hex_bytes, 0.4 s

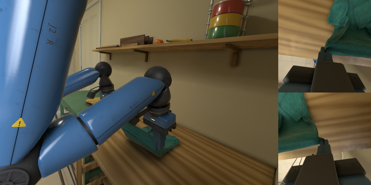R 90 252 390, 17 97 15, 66 0 -75, 2. L -119 252 621, 18 98 13, 65 -2 -76, 4. Base. Camera 397, 2 21 98, 100 -8 0

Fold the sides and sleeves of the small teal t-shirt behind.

AE57655B07F8AC77F7F81AEB7735A8821ABE802F04800800800
